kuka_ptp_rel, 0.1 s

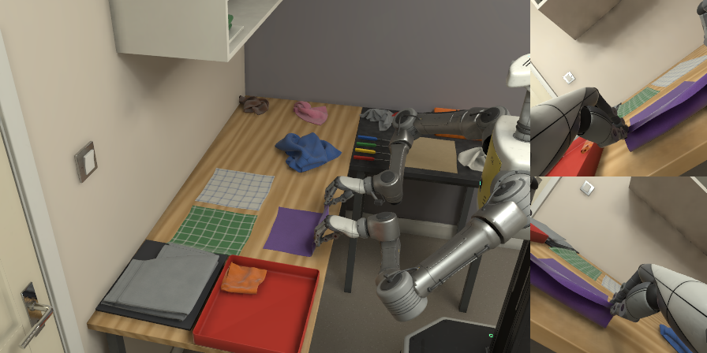R joints 54 50 -94 119 -22 -82 111, 617 -129 67, 57 1 -82, 82 0 57, 0, tips 18 47 135, 25 58 137, 6 53 136, -11 52 131. L joints 46 43 -84 118 -23 -85 100, 613 98 68, 57 1 -82, -82 -1 -57, 0, tips 18 -45 135, 25 -53 135, 7 -53 136, -11 -51 132. Torso joints 679. Base. Camera 438 1518 1195, 21 -82 -53, -97 -25 0

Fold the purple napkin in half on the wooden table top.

R: PTP_REL {A1 0.52, A2 0.41, A3 0.57, A4 0.40, A5 1.86, A6 0.65, A7 -0.41}
L: PTP_REL {A1 0.48, A2 0.14, A3 0.67, A4 0.28, A5 1.81, A6 0.26, A7 -0.46}
